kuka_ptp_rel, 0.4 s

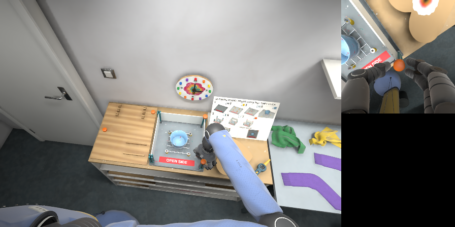R joints 103 84 -122 111 -72 -6 -115, 531 -644 163, -1 -1 -100, -64 -77 2, 37, tips 0 -30 177, 15 29 178, -15 29 178. Torso joints 859. Base. Camera 131 -499 1312, 52 6 -85, 11 -99 0

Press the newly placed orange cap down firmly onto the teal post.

PTP_REL {A1 1.08, A2 1.94, A3 1.64, A4 0.61, A5 -2.74, A6 0.41, A7 -1.04}
GRIP(37.4)
